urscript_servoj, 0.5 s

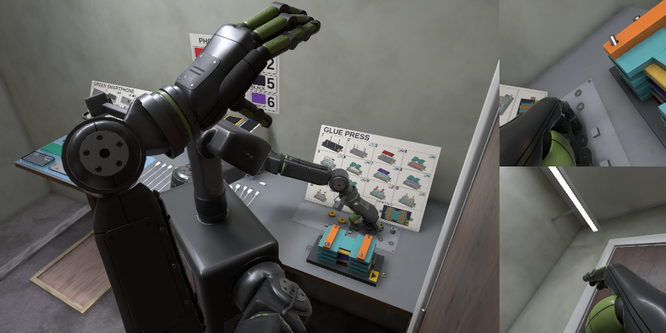R joints 51 140 51 91 -55 73 -140, 56 -200 770, 91 15 -39, 39 4 92, 96, tips 15 -12 123, 21 106 124, 4 106 125, -13 107 122, -28 104 102. L joints 74 29 -90 70 87 -41 -13, 593 86 -1, 0 0 -100, -62 78 0, 15, tips 17 -26 107, 17 -68 108, 6 -43 74, -10 -41 66, -21 -39 60. Torso joints 443. Base. Camera -173 -555 920, 38 74 -55, 87 -49 -4
servoj([0.8970, 2.4385, 0.8944, 1.5872, -0.9619, 1.2827, -2.4415]) # right
rq_move(0) # right
set_thumb([0.015, -0.012, 0.123]) # right
set_index([0.021, 0.106, 0.124]) # right
set_middle([0.004, 0.106, 0.125]) # right
set_ring([-0.013, 0.107, 0.122]) # right
set_little([-0.028, 0.104, 0.102]) # right
servoj([1.2870, 0.5060, -1.5783, 1.2281, 1.5204, -0.7150, -0.2318]) # left
rq_move(215) # left
set_thumb([0.017, -0.026, 0.107]) # left
set_index([0.017, -0.068, 0.108]) # left
set_middle([0.006, -0.043, 0.074]) # left
set_ring([-0.010, -0.041, 0.066]) # left
set_little([-0.021, -0.039, 0.060]) # left
set_torso([0.443])
set_base([0.000, 0.000, 0.0000])

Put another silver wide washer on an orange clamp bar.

servoj([1.2872, 0.5057, -1.5784, 1.2280, 1.5197, -0.7158, -0.2312]) # left
rq_move(235) # left
set_thumb([0.017, -0.031, 0.107]) # left
set_index([0.017, -0.063, 0.108]) # left
set_ring([-0.010, -0.041, 0.065]) # left
set_little([-0.022, -0.039, 0.060]) # left
